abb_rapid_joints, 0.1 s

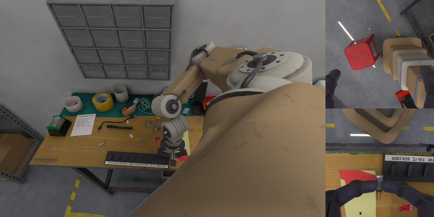R joints 57 52 -104 130 -70 -42 131, 176 -294 61, 0 0 -100, 85 52 0, 5, tips 0 -12 130, 0 10 131. L joints 134 46 -116 137 -73 25 -92, 279 285 339, 0 0 -100, 0 -100 0, 126, tips 0 75 146, 0 -74 147. Torso joints 573. Base. Head -55 50. Camera 61 -63 688, 37 -53 -77, -82 -57 0
T_ROB_R: MoveAbsJ [56.6,52.0,-103.5,129.9,-69.8,-41.8,131.4], vmax, fine, tool0;
T_ROB_R: g_MoveTo 5.5;
T_ROB_R: Set_thumb [0.0,-11.9,130.4];
T_ROB_R: Set_index [0.0,10.2,130.6];
T_ROB_L: MoveAbsJ [134.3,45.7,-116.4,137.2,-72.6,24.8,-91.7], vmax, fine, tool0;
T_ROB_L: g_MoveTo 126.1;
T_ROB_L: Set_thumb [0.0,74.6,146.0];
T_ROB_L: Set_index [0.0,-74.0,146.6];
Set_torso [573.4];
Set_base [0.0,0.0,0.0];
Set_head [-55.0,50.0];

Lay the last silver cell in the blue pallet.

T_ROB_R: MoveAbsJ [50.6,63.4,-104.4,135.0,-61.5,-47.1,120.0], vmax, fine, tool0;
T_ROB_R: g_MoveTo 0.0;
T_ROB_R: Set_thumb [0.0,-9.2,129.0];
T_ROB_R: Set_index [0.0,5.1,128.6];
